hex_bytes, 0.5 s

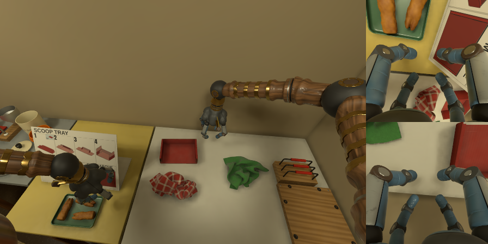R 160 726 623, 0 100 0, -71 0 71, 63, tips 0 -41 179, 41 0 179, 0 42 179, -40 0 178. L -361 753 316, 2 98 17, -81 -9 58, 61, tips 0 40 179, 40 0 179, 0 -41 179, -41 0 179. Base. Camera 864, 0 72 69, 100 0 0

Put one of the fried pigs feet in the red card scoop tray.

8078007FB800800800ADB800800800800800800800800800800800800BA4A9294A80F77FC78AF3800800800800800800800800800800800800800800800
